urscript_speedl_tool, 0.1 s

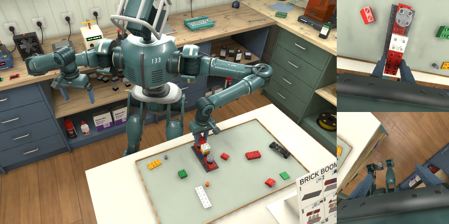R -398 673 807, 0 100 0, -98 0 18, 110. L 136 873 740, 0 100 0, -92 0 -39, 35. Base. Camera 958, -1 68 73, 100 2 0

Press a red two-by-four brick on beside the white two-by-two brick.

speedl(in_tool([0.000, 0.000, 0.000, 0.00, 0.00, 0.00]), a=5) # right
rq_move(0) # right
speedl(in_tool([0.000, 0.000, 0.000, 0.00, 0.00, 0.00]), a=5) # left
rq_move(156) # left
set_base([0.000, 0.000, 0.00])
